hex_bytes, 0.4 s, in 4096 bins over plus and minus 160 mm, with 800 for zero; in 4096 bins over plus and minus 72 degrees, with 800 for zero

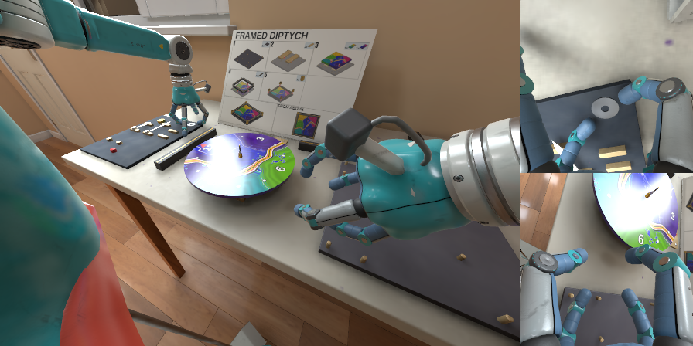R 80 165 156, -43 71 55, 78 -1 63, 56, tips 0 -35 123, 35 0 123, 0 35 123, -35 0 123. L -238 250 576, -2 100 -3, 100 3 9, 37, tips 0 25 111, 96 0 108, 0 -26 111, -91 0 113. Base. Head 42 39. Camera 1108, 0 63 78, 100 0 0

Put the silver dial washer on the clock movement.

8008008008008008008DE80080080080080080080080080080080080080A80580C800800800C8C8007AF8038008008008008508037ED8007F8800800800800800
